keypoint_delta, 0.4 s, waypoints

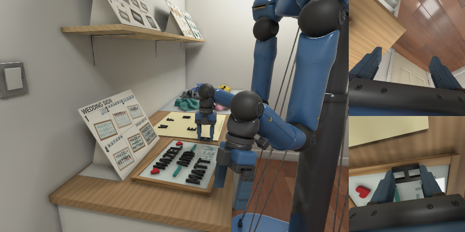R 142 415 1042, 0 100 1, 95 0 -31, 49. L 131 355 508, -17 98 -12, 30 -7 -95, 94. Base. Camera 463, -1 28 96, 100 2 0

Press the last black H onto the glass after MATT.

R490500402509500492491500500 L501500500 B500500500
